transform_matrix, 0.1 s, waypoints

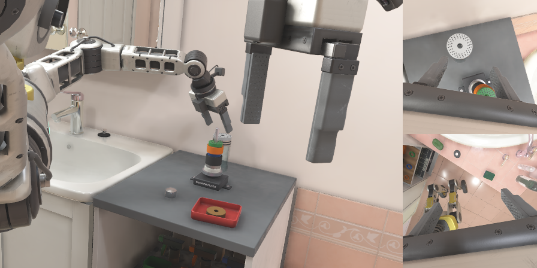R 310 -347 364, 0 0 -100, 0 -100 0, 110. L 595 393 161, 51 16 -85, 31 -95 0, 79. Base. Camera 96 -659 453, 38 89 -27, 93 -36 11
right matrix: 1.000 -0.001 0.001 0.310 -0.001 -1.000 -0.001 -0.347 0.001 0.001 -1.000 0.364; gripper: 0.110
left matrix: 0.805 0.311 0.506 0.595 0.264 -0.950 0.164 0.393 0.532 0.002 -0.847 0.161; gripper: 0.079
base: 0.000 0.000 0.000

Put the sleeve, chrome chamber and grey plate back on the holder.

right matrix: 1.000 -0.001 0.000 0.310 -0.001 -1.000 0.000 -0.347 0.000 0.000 -1.000 0.364
left matrix: 0.813 0.342 0.471 0.610 0.294 -0.940 0.173 0.425 0.502 -0.002 -0.865 0.138
